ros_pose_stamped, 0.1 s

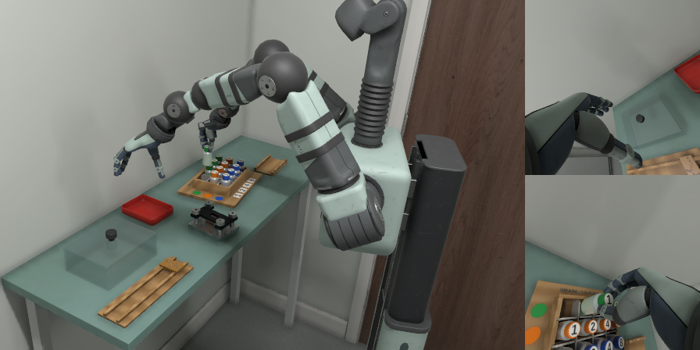R 509 -417 154, 1 -3 -100, 64 -77 3, 17, tips 12 24 104, 20 53 105, 5 54 105, -9 36 48. L 562 30 271, 0 0 -100, -100 0 0, 81, tips 13 10 103, 18 -89 104, 3 -89 105, -11 -90 102. Base. Camera 160 1061 825, 10 -89 -45, -99 -15 8
right_pose: {position: {x: 0.5090, y: -0.4166, z: 0.1535}, orientation: {x: 0.940, y: 0.340, z: -0.002, w: 0.017}}
right_gripper: {position: 0.0166}
right_thumb: {thumb_x: 0.0123, thumb_y: 0.0245, thumb_z: 0.1041}
right_index: {index_x: 0.0195, index_y: 0.0535, index_z: 0.1053}
right_middle: {middle_x: 0.0051, middle_y: 0.0539, middle_z: 0.1049}
right_ring: {ring_x: -0.0086, ring_y: 0.0357, ring_z: 0.0476}
left_pose: {position: {x: 0.5616, y: 0.0298, z: 0.2708}, orientation: {x: 0.707, y: -0.707, z: -0.001, w: 0.000}}
left_gripper: {position: 0.0806}
left_thumb: {thumb_x: 0.0126, thumb_y: 0.0103, thumb_z: 0.1033}
left_index: {index_x: 0.0177, index_y: -0.0890, index_z: 0.1043}
left_middle: {middle_x: 0.0034, middle_y: -0.0895, middle_z: 0.1053}
left_ring: {ring_x: -0.0106, ring_y: -0.0901, ring_z: 0.1021}
base: {forward: 0.0000, left: 0.0000, turn_left: 0.000}

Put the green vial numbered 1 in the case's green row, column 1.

right_pose: {position: {x: 0.5155, y: -0.4037, z: 0.1487}, orientation: {x: 0.939, y: 0.343, z: -0.002, w: 0.016}}
right_gripper: {position: 0.0017}
right_thumb: {thumb_x: 0.0137, thumb_y: 0.0412, thumb_z: 0.0989}
right_index: {index_x: 0.0188, index_y: 0.0450, index_z: 0.1029}
right_middle: {middle_x: 0.0049, middle_y: 0.0460, middle_z: 0.1017}
left_pose: {position: {x: 0.5614, y: 0.0298, z: 0.2709}, orientation: {x: 0.707, y: -0.707, z: -0.001, w: 0.000}}
base: {forward: 0.0001, left: 0.0000, turn_left: 0.000}
